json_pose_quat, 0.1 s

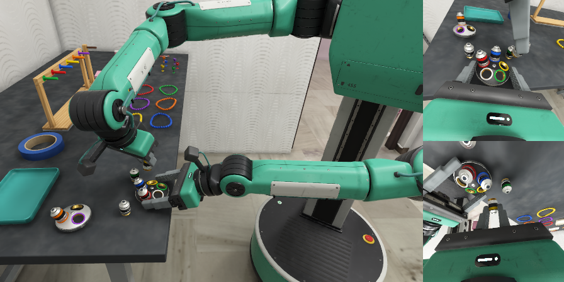R 561 -458 74, -51 -4 -86, 9 -100 -1, 20. L 590 -414 16, 32 -86 -40, -94 -35 1, 79. Camera 924 -87 471, -73 -39 -56, -50 87 4
{"right": {"position": [0.561, -0.458, 0.074], "rotation": [0.006, 0.964, 0.047, -0.263], "gripper": 0.020}, "left": {"position": [0.590, -0.414, 0.016], "rotation": [0.313, 0.689, -0.477, 0.447], "gripper": 0.079}}

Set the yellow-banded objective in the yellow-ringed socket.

{"right": {"position": [0.569, -0.446, 0.064], "rotation": [-0.049, 0.946, 0.105, -0.301], "gripper": 0.012}, "left": {"position": [0.589, -0.414, 0.016], "rotation": [0.314, 0.688, -0.477, 0.448], "gripper": 0.070}}
